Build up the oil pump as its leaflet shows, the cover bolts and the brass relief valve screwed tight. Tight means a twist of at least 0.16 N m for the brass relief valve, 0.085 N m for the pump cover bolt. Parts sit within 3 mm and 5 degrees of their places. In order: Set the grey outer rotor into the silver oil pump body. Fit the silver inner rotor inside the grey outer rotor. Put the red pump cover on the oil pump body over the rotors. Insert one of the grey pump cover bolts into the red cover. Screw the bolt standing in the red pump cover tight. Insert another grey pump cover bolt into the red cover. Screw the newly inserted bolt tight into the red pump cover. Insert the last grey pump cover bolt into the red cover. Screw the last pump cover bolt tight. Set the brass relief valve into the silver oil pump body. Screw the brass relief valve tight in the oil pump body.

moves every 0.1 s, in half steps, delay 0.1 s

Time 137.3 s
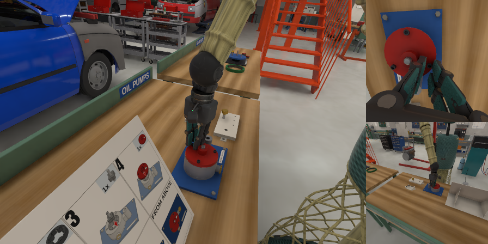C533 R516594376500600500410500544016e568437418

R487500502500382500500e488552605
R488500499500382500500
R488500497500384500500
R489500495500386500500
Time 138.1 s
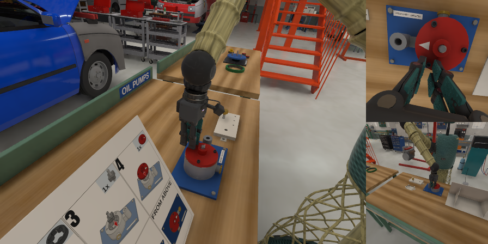C533 R512594374501600500472500404016e564459450

R499500489499392502500e493540531
R503500488500392500500e494538527
R503500488500402500490e496532522
R502502492500440500500
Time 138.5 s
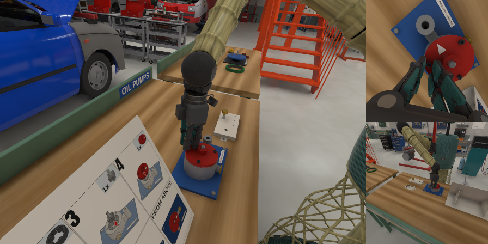C533 R512594371500600500548500412014e562467455

R501500498500488500500
R499500504500546500500
R498500508500588500500e505472483
R499500510500606500500e506468479
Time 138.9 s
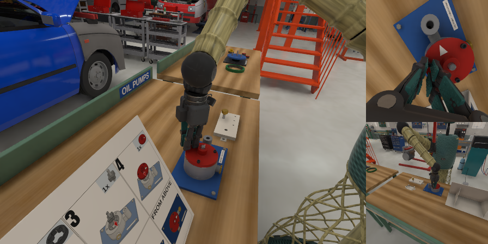C533 R512594372500600500525500403009e563465454

R501500511500608500500e506462473
R503500511501608498500e506458464
R505500510502608499500e506454458
R508500509502608499500e508452452
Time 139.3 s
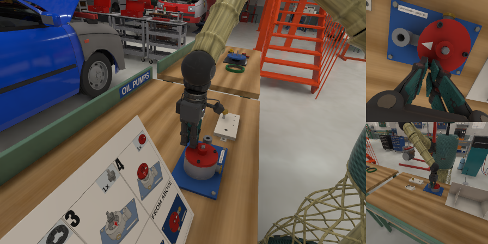C533 R512594375500600499446499416009e564456448

R508500507502610499500e508450444
R511498505502614499500e509448436
R512498501502616499500e508446425
R513498500502618499500
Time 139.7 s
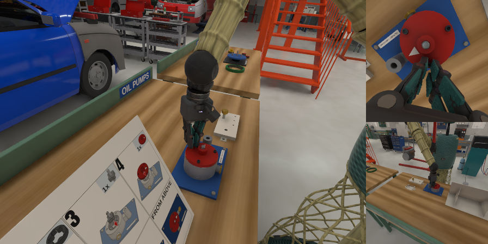C533 R514594376499600499401499486009e566445434

R513498498501618498500
R512498493501618498500
R511498491501618498500
R509498492501596498500
